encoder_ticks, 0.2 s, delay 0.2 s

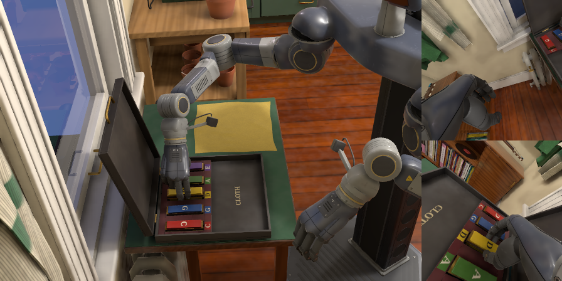R joints 56 75 -88 88 94 -59 -34, 519 -185 43, 0 0 -100, 51 86 0, 21, tips 15 29 124, 24 64 125, 6 64 125, -10 42 56, -22 42 51. L joints 73 87 -64 122 79 -84 37, 421 239 201, 0 0 -100, -98 17 0, 30, tips 15 -24 125, 21 -69 125, 4 -69 125, -13 -70 122, -27 -72 109. Torso joints 436. Base. Camera 908 746 1092, -35 -67 -66, -86 51 -6
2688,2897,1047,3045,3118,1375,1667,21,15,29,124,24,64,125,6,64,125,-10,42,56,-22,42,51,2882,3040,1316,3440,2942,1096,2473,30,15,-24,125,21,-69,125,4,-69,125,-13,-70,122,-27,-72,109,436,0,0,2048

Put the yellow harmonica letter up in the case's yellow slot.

2690,2881,1039,3038,3108,1384,1656,6,16,42,120,23,57,124,6,58,123,-10,42,56,-21,41,51,2882,3040,1315,3440,2942,1096,2473,30,15,-24,124,21,-69,125,4,-69,125,-13,-70,122,-27,-72,109,437,0,0,2048
